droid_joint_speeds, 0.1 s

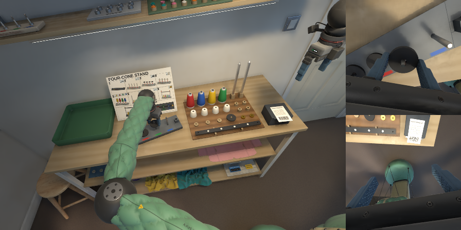R joints 148 49 -119 118 -51 90 -120, 580 -211 424, 0 0 -100, 0 -100 0, 110. L joints 100 46 -107 78 99 -82 -12, 924 394 85, 0 0 -100, -67 -74 0, 57. Torso joints 574. Base. Camera 271 464 855, 64 -19 -75, -39 -91 -11

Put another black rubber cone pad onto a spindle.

[-0.01, 0.00, -0.01, 0.02, -0.01, -0.02, 0.01, 0.00, -0.15, -0.01, -0.03, -0.02, -0.07, 0.15, 0.00, 0.58, 0.012, 0.000, 0.000, 0.00]
